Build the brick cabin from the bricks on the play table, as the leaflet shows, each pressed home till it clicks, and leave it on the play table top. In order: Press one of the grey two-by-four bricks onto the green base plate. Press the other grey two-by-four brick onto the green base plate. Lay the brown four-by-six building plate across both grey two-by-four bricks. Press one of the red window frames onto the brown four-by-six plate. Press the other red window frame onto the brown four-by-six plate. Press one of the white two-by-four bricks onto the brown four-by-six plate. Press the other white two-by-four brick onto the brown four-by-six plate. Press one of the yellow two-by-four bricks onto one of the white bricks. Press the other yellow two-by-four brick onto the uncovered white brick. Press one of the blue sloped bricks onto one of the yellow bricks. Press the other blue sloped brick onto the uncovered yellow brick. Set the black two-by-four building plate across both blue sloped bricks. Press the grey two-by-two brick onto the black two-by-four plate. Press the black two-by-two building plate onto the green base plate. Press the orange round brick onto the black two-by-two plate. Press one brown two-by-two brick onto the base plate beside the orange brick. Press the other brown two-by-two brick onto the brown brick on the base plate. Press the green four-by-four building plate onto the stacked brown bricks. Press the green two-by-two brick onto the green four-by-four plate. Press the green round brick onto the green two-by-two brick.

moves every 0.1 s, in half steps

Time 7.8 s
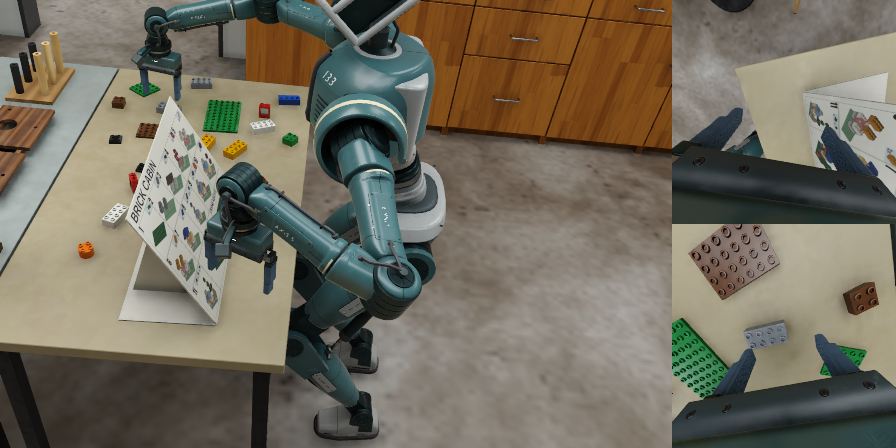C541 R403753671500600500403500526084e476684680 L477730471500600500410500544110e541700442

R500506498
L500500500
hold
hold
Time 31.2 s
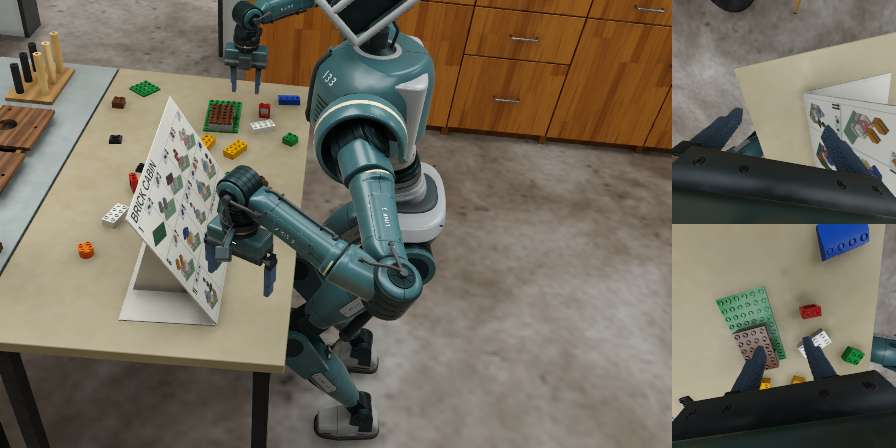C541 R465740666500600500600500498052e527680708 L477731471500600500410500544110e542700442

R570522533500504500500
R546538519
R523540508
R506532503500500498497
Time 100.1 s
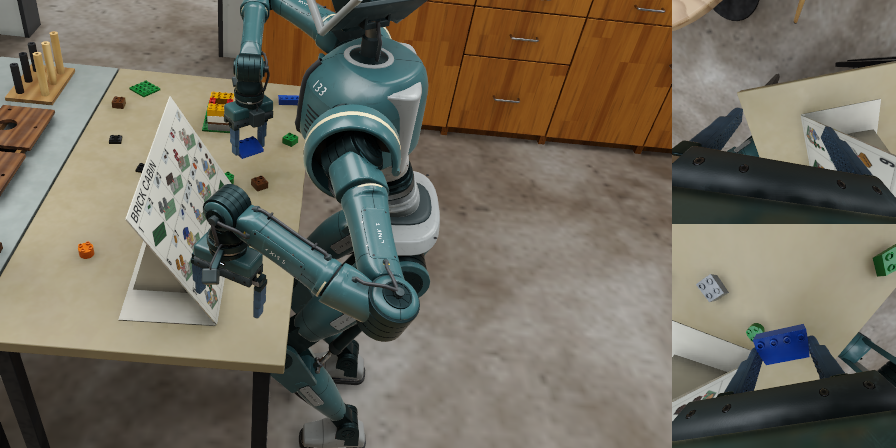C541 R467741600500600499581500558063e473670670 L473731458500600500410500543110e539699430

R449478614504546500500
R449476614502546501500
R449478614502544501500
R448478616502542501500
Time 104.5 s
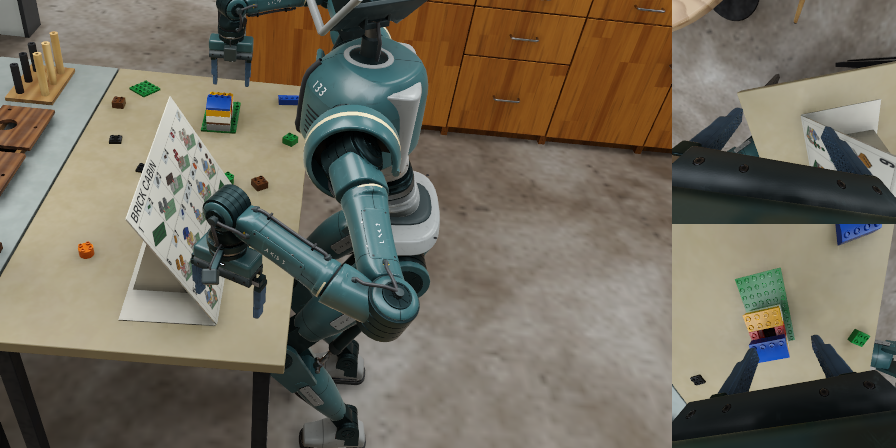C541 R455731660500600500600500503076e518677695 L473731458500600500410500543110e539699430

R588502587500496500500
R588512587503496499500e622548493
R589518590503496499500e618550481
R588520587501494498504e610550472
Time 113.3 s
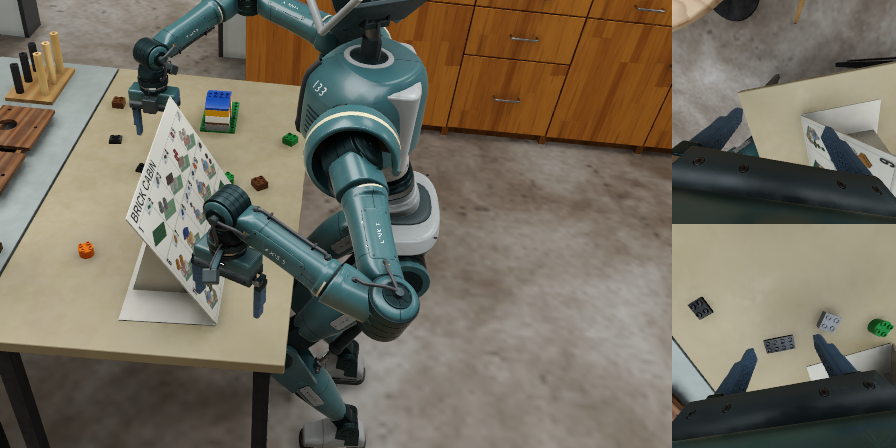C541 R412743602501600500599499488079e462670654 L473731458500600500410500543110e539698429

R478576459499504502503e471536450
R490566485
R497544498
R499522502
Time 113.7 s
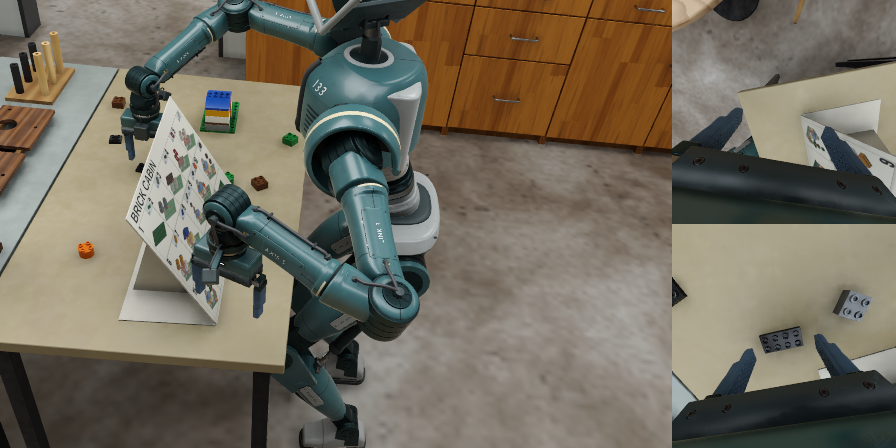C541 R409756597500600500599500487082e458676647 L473731458500600500410500543110e539698430

hold
hold
hold
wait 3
R496510500500500500495
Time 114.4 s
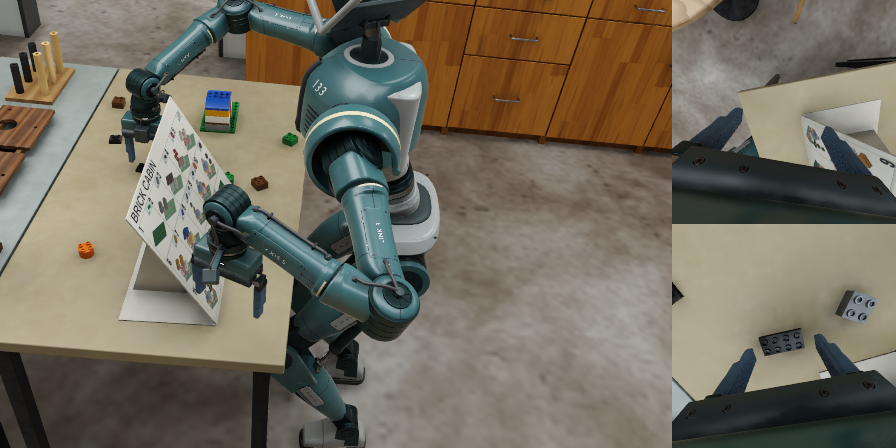C541 R408757597500600500599500487082e458677647 L473731458500600500410500543110e539698430

R492520498500500500490
R495524497
R498522499
R500514500
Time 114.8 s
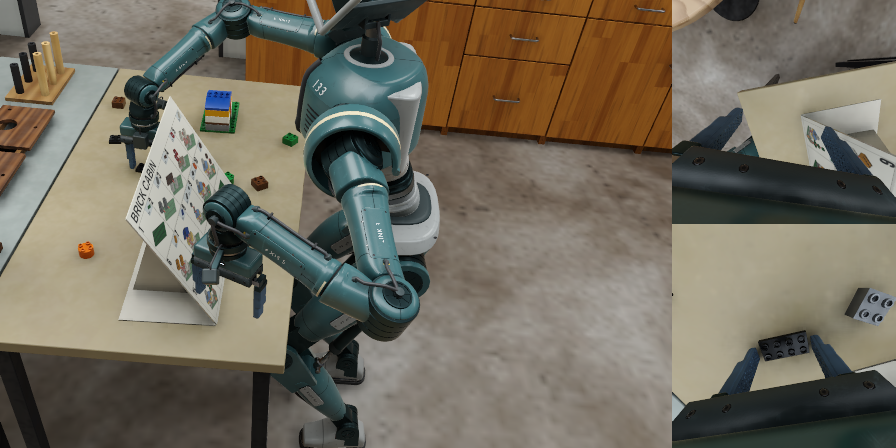C541 R407762597500600500599500487072e457679646 L473731458500600500410500543110e539698430

R500506500
hold
R500500500500500500483
hold
hold
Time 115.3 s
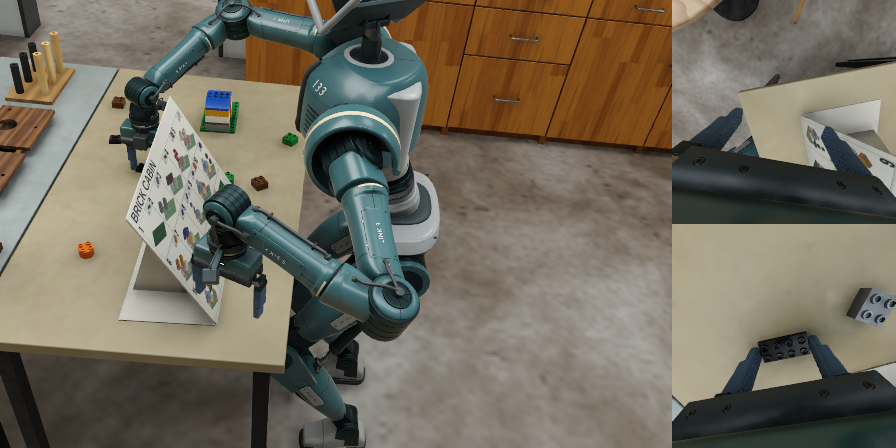C541 R407763597500600500599500487063e457680646 L473731458500600500410500543110e539698430

hold
hold
hold
R500486500500498500490
R501470505
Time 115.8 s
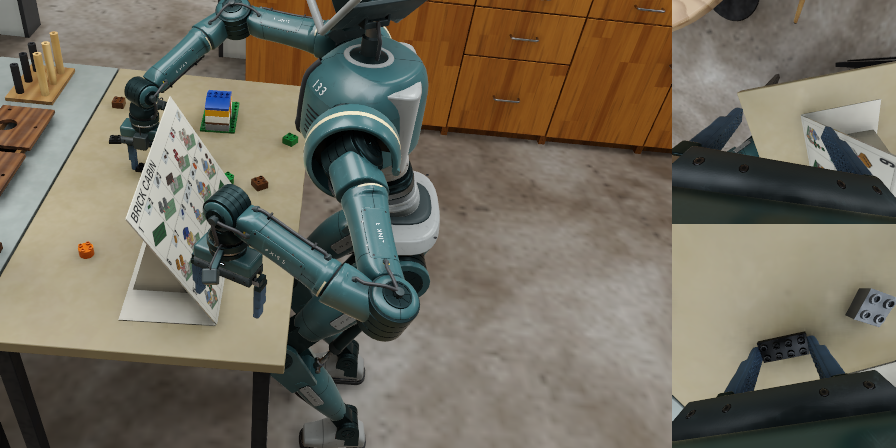C541 R407761596500600500599500487063e457679646 L473731458500600500410500543110e539698430

R511446521
R522432538500498500500
R537432559500496500500
R548442580501494498500
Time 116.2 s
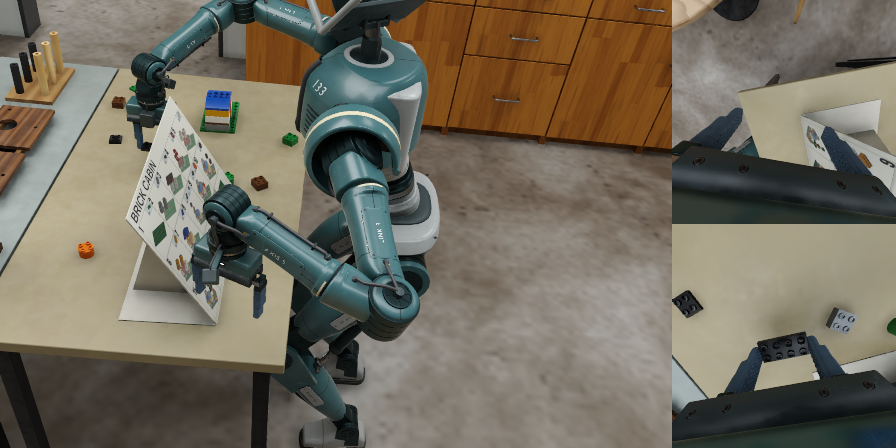C541 R412748604499600500599501489063e462671656 L473731458500600500410500543110e539698430

R552454589501494498500
R554462593501494498500
R557466592501494498500
R558466595501492498500
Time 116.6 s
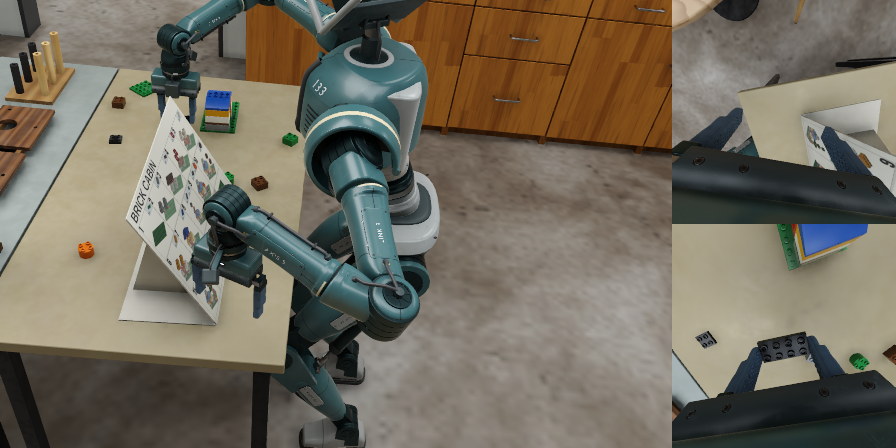C541 R424739624499600500600501494063e477667674 L473731458500600500410500543110e539698430

R558466595501492498500e587494565
R556466594500494500500e591500558
R554470593500494500500e594512553
R553478592e590520544
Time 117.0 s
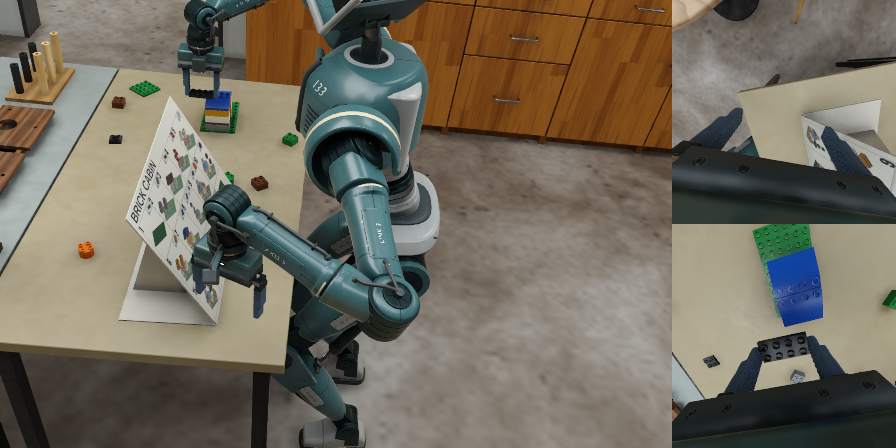C541 R437732644499600500600501499063e498668688 L473731458500600500410500543110e539698430

R544496575501496498500
R531518553
R516528528
R506528510
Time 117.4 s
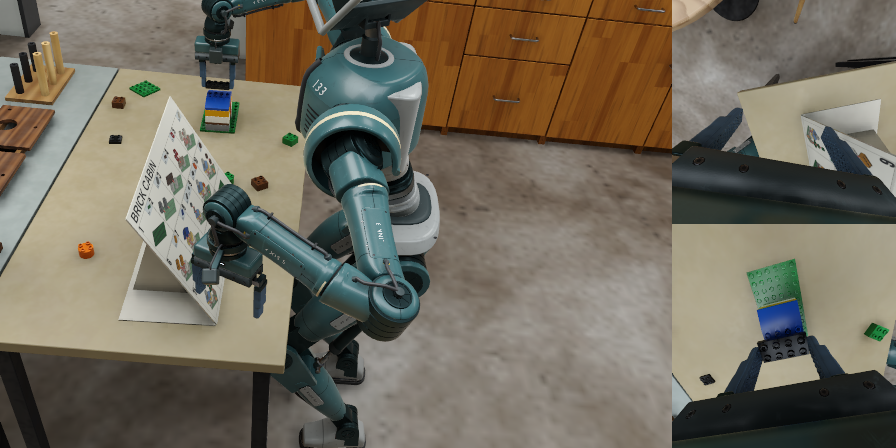C541 R444734657500600500600500501063e509672693 L473731458500600500410500543110e539698430

R501518503
hold
hold
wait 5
R500508500
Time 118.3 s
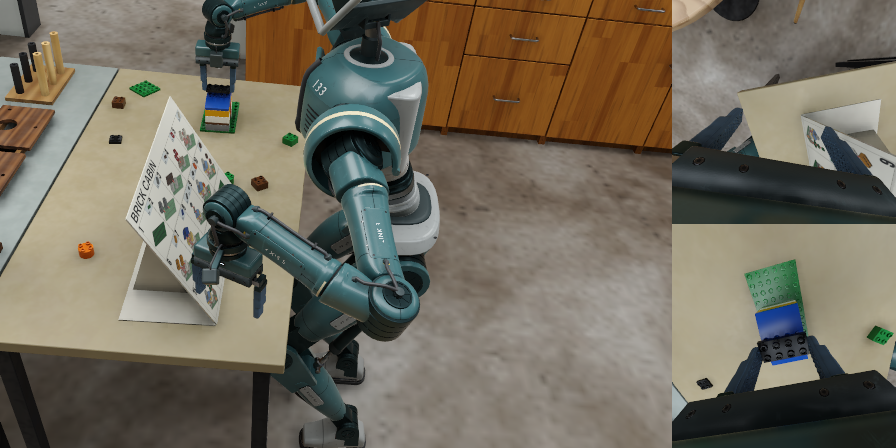C541 R444736657500600500600500501063e509673693 L473731458500600500410500543110e539698430

R498514499
R500514500
R500514500
R500516500
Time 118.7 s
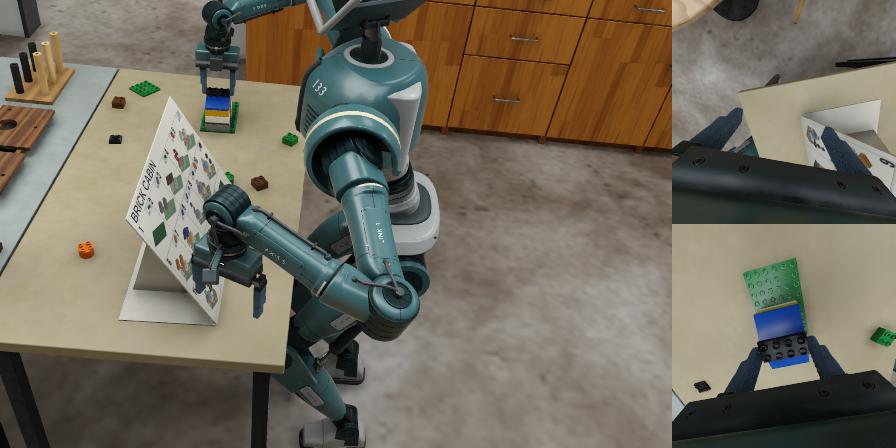C541 R444739657500600500600500501063e509673693 L473731458500600500410500543110e539698430

R500520500
R500524500
R502530501
R502528501
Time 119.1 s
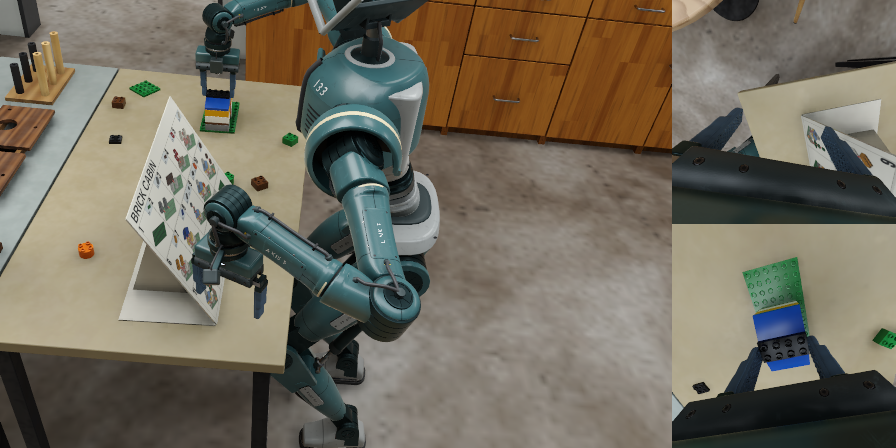C541 R444740657500600501600500501063e509674693 L473731458500600500410500543110e539698430

hold
hold
R500514500
R500504500500500500510
R500500500500500500508
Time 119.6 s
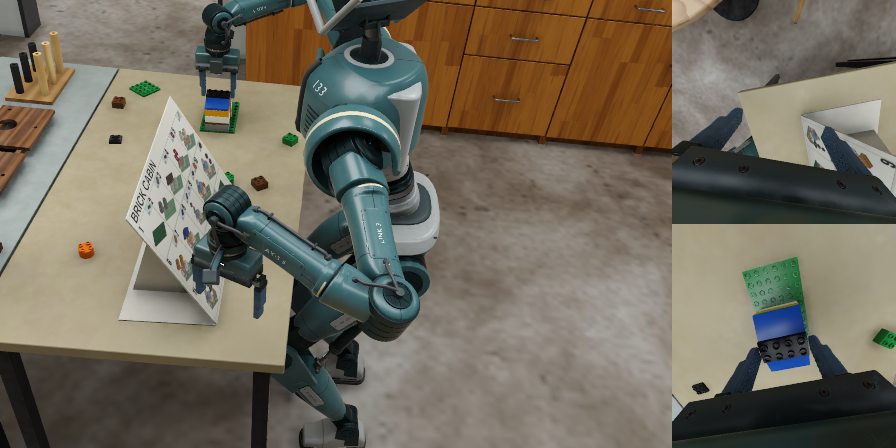C541 R444741657500600501600500501071e509674693 L473731458500600500410500543110e539698430

hold
hold
hold
hold
R501488498500498500500
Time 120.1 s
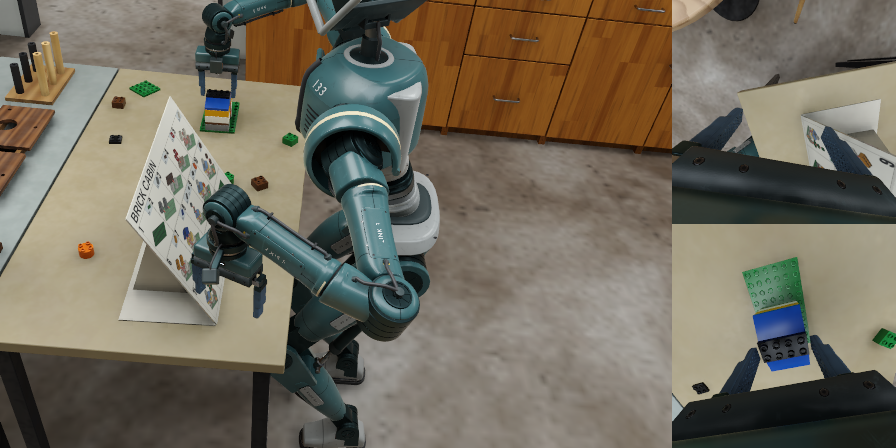C541 R444740657500600500600500501071e509674693 L473731458500600500410500543110e539698430

R499472495500494500497
R495458476500486500500
R493454454500478500496e474474489
R489470424500470500500e452466479
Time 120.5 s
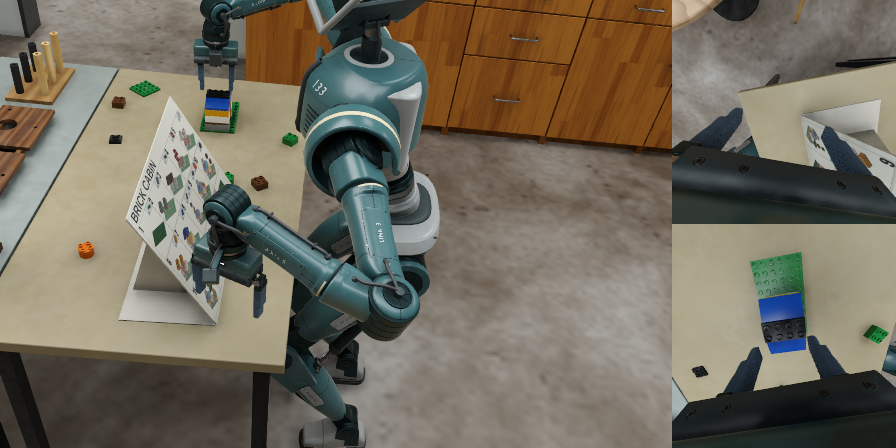C541 R443732652500600500599500511064e506671692 L473731458500600500410500543110e539698430

R486490401500460500496
R484508393498454499500
R485516389498452499496
R482520389500450500500
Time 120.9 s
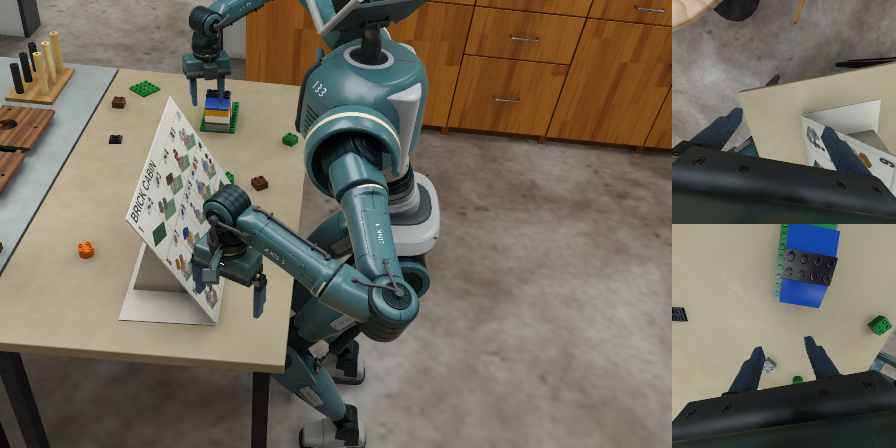C541 R440733629500600500590500543056e490665683 L473731458500600500410500543110e539699429

R482524389500450500496
R485536396497454501500
R488550407497460501500e433510437
R490566434499466502500e447520448
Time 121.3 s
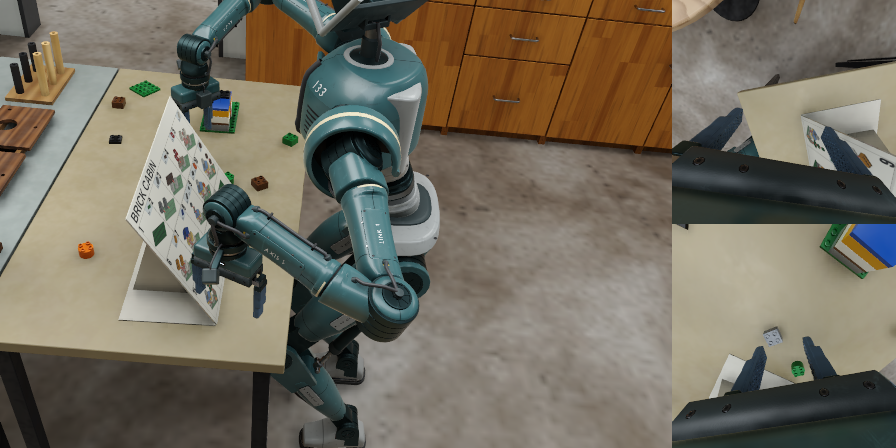C541 R436740606500600500570500572052e472666669 L473731458500600500410500543110e539699429

R494574464499476502500e464532462
R498562485498488499500
R499540497498496499497
R499518502499500502497
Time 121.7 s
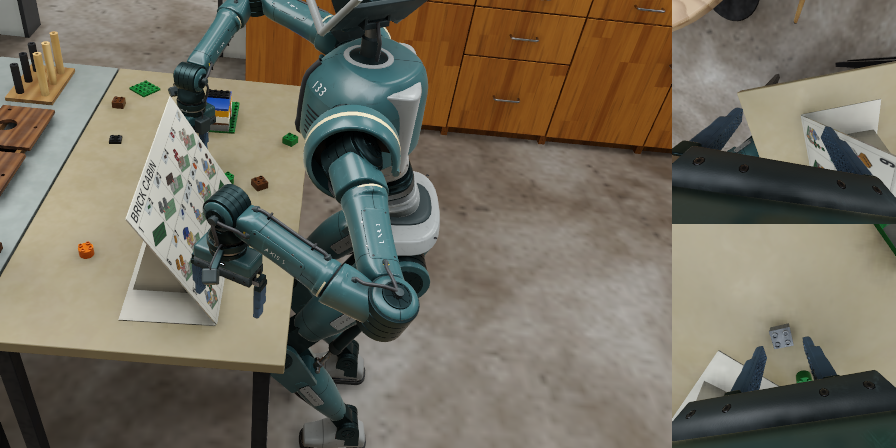C541 R435753601501600500561500579049e467672663 L473731458500600500410500543110e539699430

hold
hold
hold
hold
R498506499
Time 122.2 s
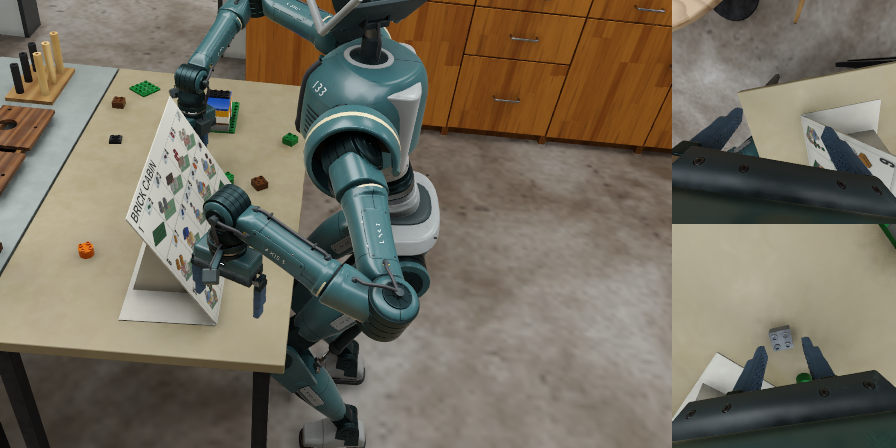C541 R435754601500600500561500579049e467672664 L473731458500600500410500543110e539699429

R497514498500500500493
R497524498
R497528498500500500497
R498524499
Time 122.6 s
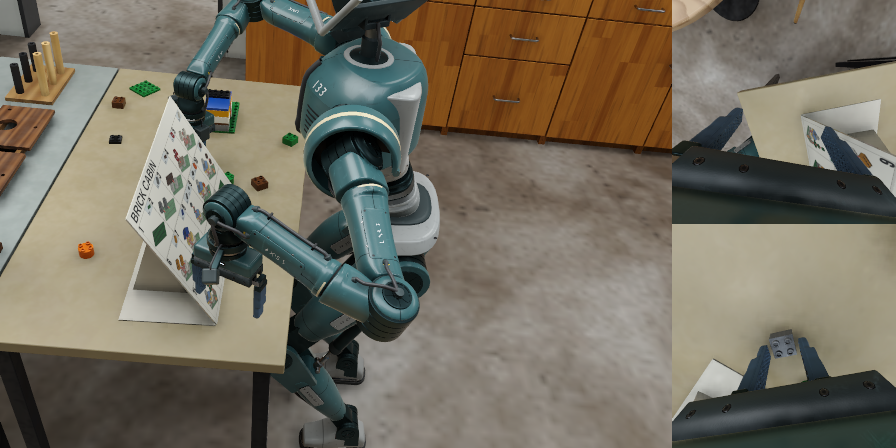C541 R434759601500600500561500579041e466675662 L473731458500600500410500543110e539699429

R498518499
R500510500
R500506500500500500483
hold
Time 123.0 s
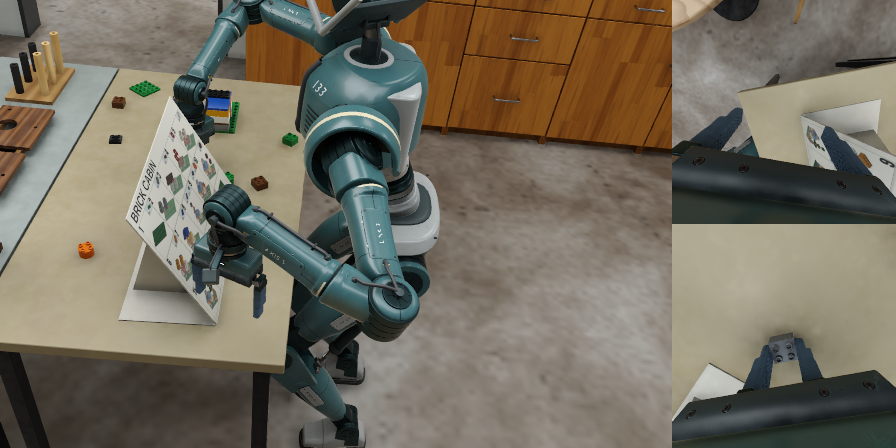C541 R434761601500600500561500579031e465676662 L473731458500600500410500543110e539699429

R501502498
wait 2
R500502500500500500490
hold
R500500500
R501490503500498500500
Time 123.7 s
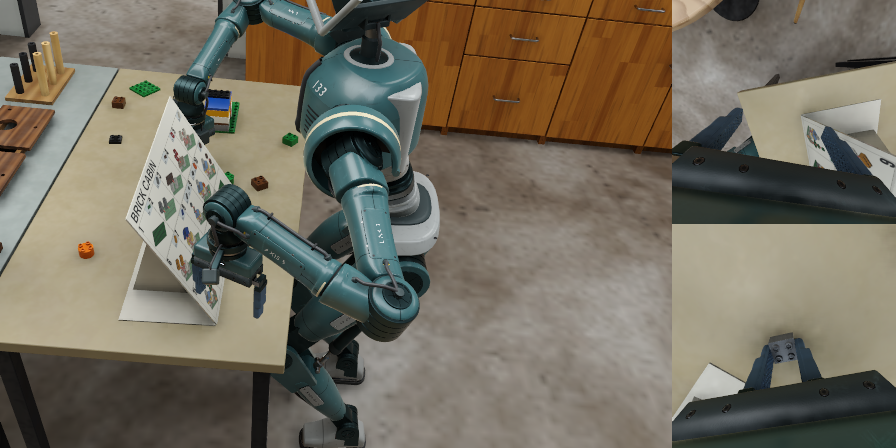C541 R434761601500600500561500579030e465676662 L473731458500600500410500543110e539699429

R501472505500494500500
R502446520500488500500
R502428540500482500500
R505426566500476500500
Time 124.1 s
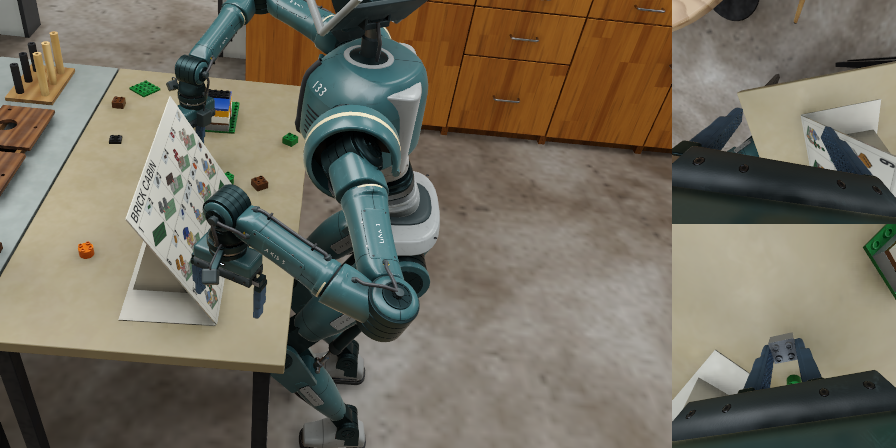C541 R435749607500600500552500585030e470671667 L473731458500600500410500543110e539699429

R507434586502470501500e564470561
R508442600502466501500e573478562
R509450603501464498500
R510454606501462498500
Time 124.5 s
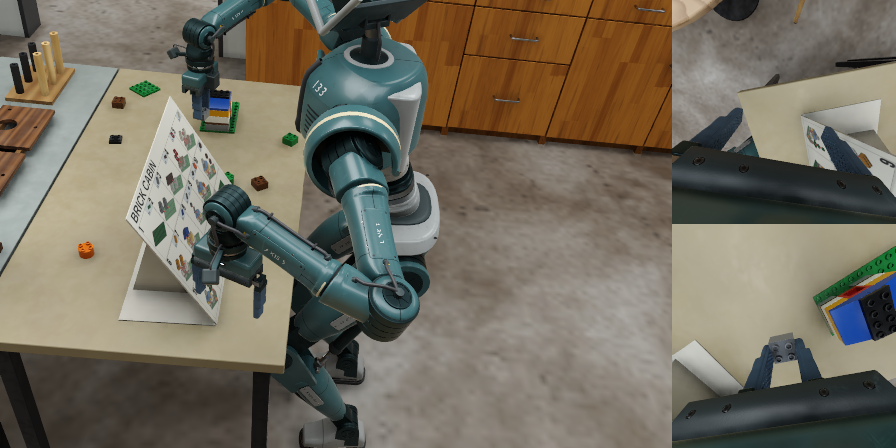C541 R437736629500600500528500596030e486667681 L473731458500600500410500543110e539699430

R508454605502462501500
R508456605502466501500
R509466598502472501500
R508488581502478501500
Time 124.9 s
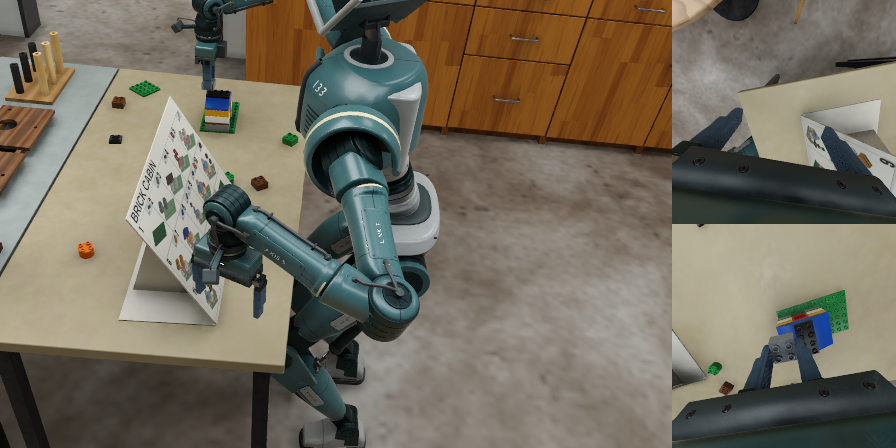C541 R439728651499600499505501600030e502669690 L473731458500600500410500543110e539699430

R506508561501486498500
R501524533501492498500
R500528512
R502518501
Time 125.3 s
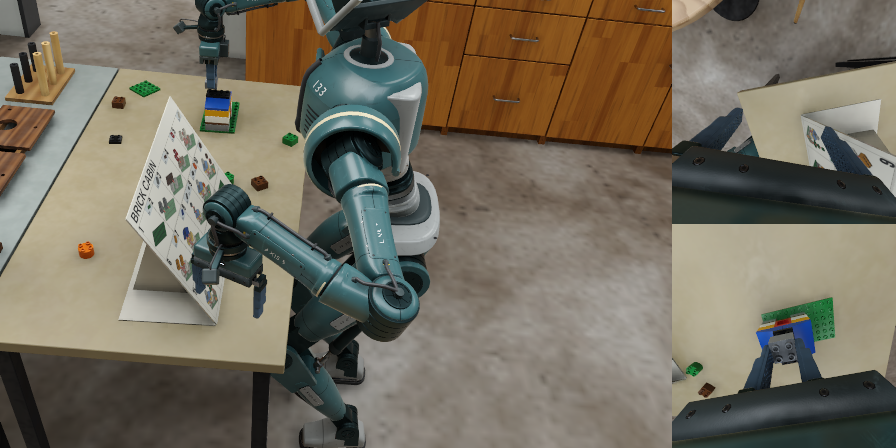C541 R440733657500600500500500600030e506672692 L473731458500600500410500543110e539699430

R501506498
hold
R498500499
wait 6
R502508501e500496500
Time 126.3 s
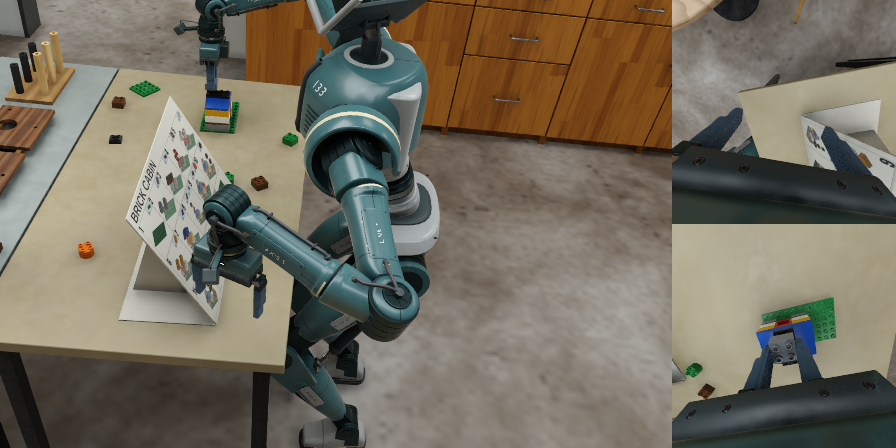C541 R440733657500600500500500600030e506672692 L473731458500600500410500543110e539699430

R503518502e500498500
R503518502
R502516501
R502516501
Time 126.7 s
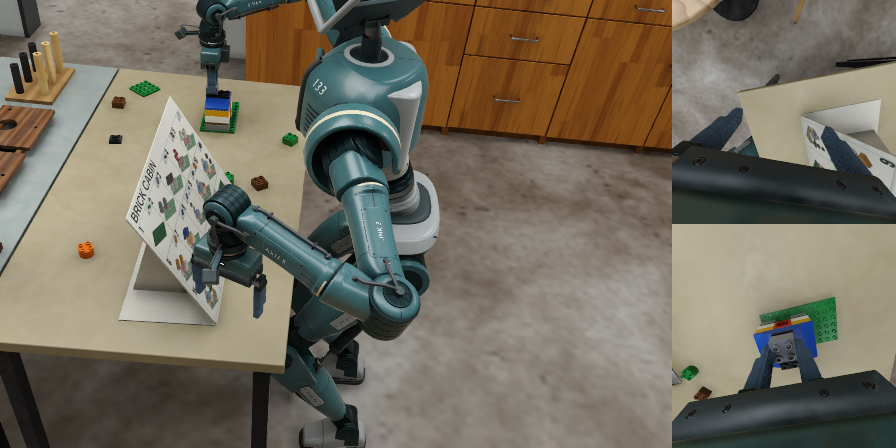C541 R440736657500600500500500600030e506672692 L473731458500600500410500543110e539698430

R502520501
R502524501499500497500
R502526501
hold
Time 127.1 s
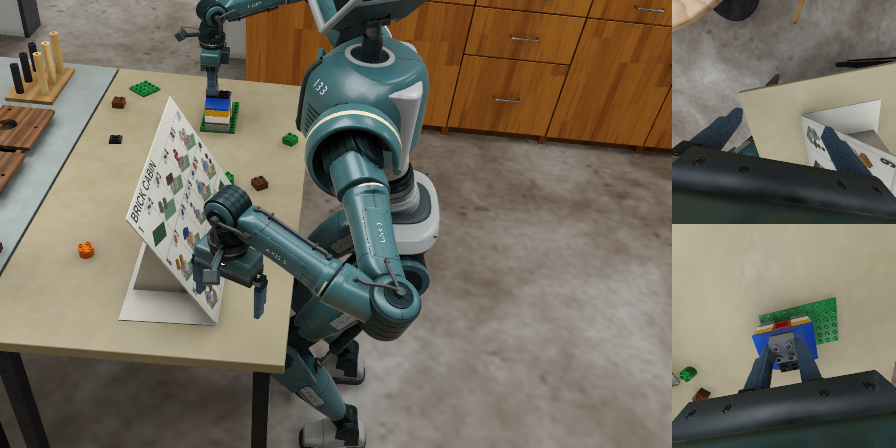C541 R440737657500600500500500600030e506673692 L474731458500600500410500543110e539698430

R502526501
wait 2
R502514501
R502504501500500500510
R502500501500500500508
